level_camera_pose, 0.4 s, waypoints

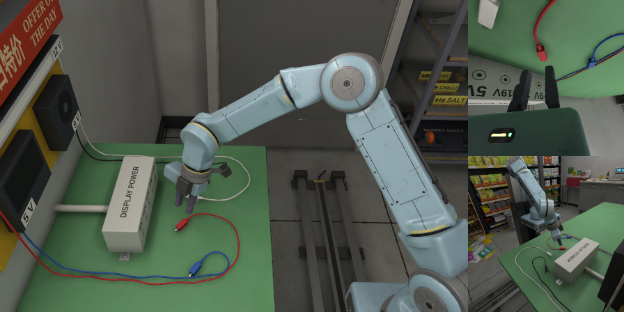R -100 758 605, -22 94 -26, 77 1 -63, 24. Camera 821, 1 70 72, 100 -1 0
R475690401478594474577501437024

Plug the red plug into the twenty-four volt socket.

R472701398478594474578501437024
